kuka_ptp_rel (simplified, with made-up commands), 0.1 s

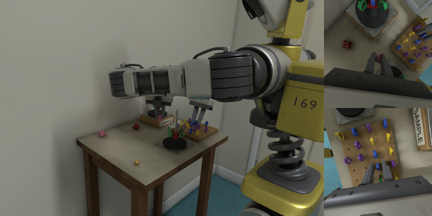R joints 93 53 -120 95 110 -51 -63, 442 -227 40, -2 34 -94, 100 6 0, 24. L joints 78 14 -89 80 -105 66 11, 511 -41 96, 19 -29 -94, -83 -55 0, 17. Torso joints 420. Base. Camera -187 648 454, 67 -67 -31, -70 -72 5

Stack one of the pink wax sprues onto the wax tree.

L: PTP_REL {A1 1.27, A2 2.50, A3 1.28, A4 4.79, A5 2.10, A6 1.48, A7 -2.14}
L: GRIP(14.3)
